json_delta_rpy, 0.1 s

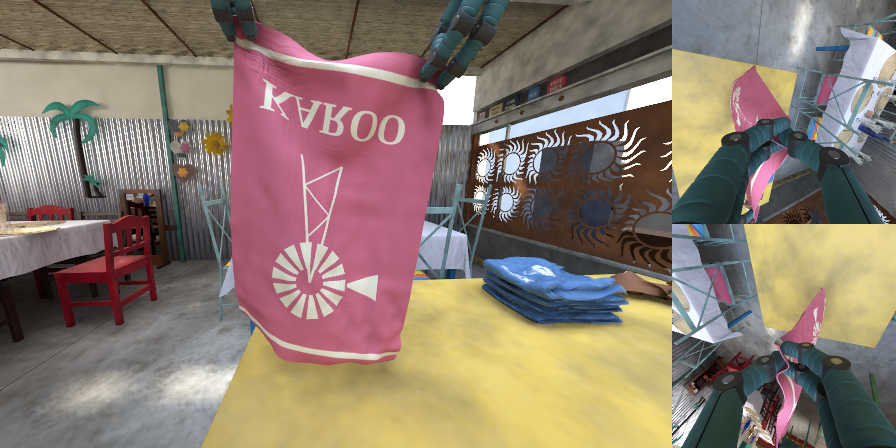R 505 -125 1238, 38 34 -86, -91 -5 -42, 0, tips 0 -6 145, 12 5 147, -12 1 147. L 491 111 1281, 50 -3 -86, 85 20 49, 0, tips 0 1 145, 12 -1 147, -12 -4 147. Base. Head 0 10. Camera 201 0 1099, 98 0 -17, 0 -100 0

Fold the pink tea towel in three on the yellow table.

{"right": {"position": {"x": 1.5, "y": 0.0, "z": 9.7}, "rotation": {"roll": -2.1, "pitch": -1.3, "yaw": -1.2}}, "left": {"position": {"x": 1.0, "y": 3.5, "z": -1.2}, "rotation": {"roll": 0.5, "pitch": 0.0, "yaw": -1.5}}}
